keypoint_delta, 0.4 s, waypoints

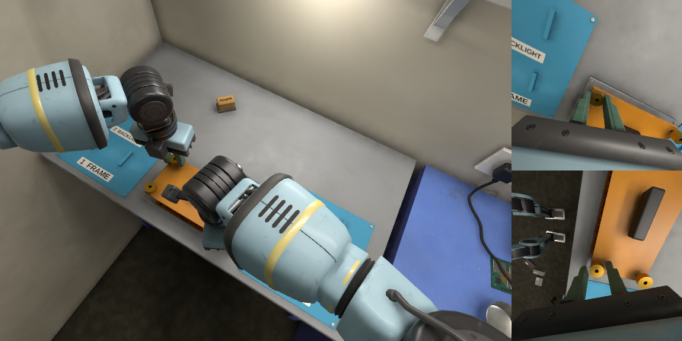R -39 571 154, 0 100 -1, 6 2 100, 32. L -160 571 319, 1 100 0, 97 -1 -26, 24. Base. Camera 624, 4 89 46, 100 -4 0

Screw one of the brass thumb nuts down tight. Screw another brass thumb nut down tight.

R501499501514500501483500499 L501500500489499503515500496 B500500500
